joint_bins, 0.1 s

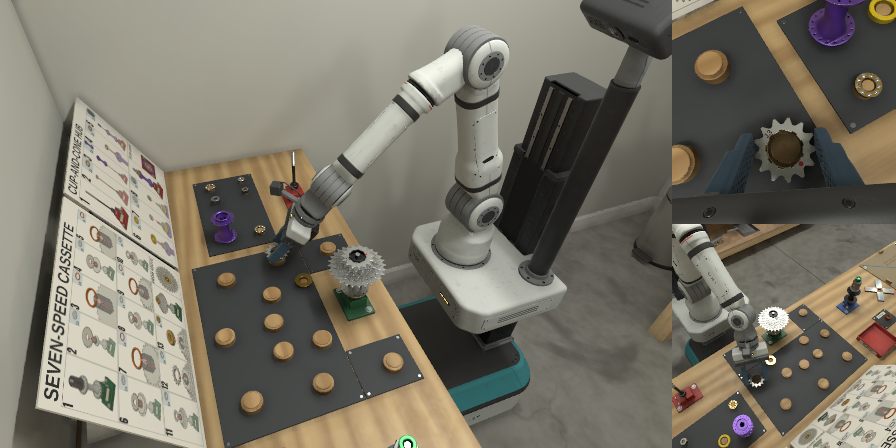R joints -3 10 123 -44 21 -115, 575 -30 43, 51 -23 -83, -41 -91 0, 53. Torso joints 320. Camera 721 701 762, -28 -70 -66, -94 35 3

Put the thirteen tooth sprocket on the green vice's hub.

121 120 126 133 141 132 103 128
